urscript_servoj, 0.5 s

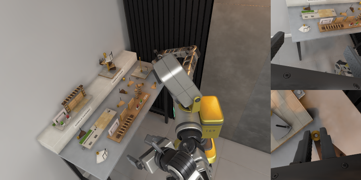R joints 74 114 -99 84 -94 39 26, 229 -741 63, 32 -38 -87, -76 -64 0, 16. L joints 56 102 12 108 -39 92 -6, 250 313 510, 59 -56 -58, -72 -70 -6, 110. Torso joints 423. Base. Camera 171 659 1153, 14 -70 -70, -99 -7 -12
servoj([1.2917, 1.9957, -1.7316, 1.4706, -1.6435, 0.6852, 0.4495]) # right
rq_move(218) # right
servoj([0.9690, 1.7858, 0.2083, 1.8920, -0.6870, 1.6045, -0.1080]) # left
rq_move(0) # left
set_torso([0.423])
set_base([0.000, 0.000, 0.0000])

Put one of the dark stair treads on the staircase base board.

servoj([1.3710, 1.9422, -1.4214, 1.3337, -1.4429, 1.0334, -0.1013]) # right
rq_move(255) # right
servoj([0.9643, 1.7895, 0.2108, 1.8892, -0.6841, 1.6028, -0.1113]) # left
set_base([0.000, 0.000, 0.0002])
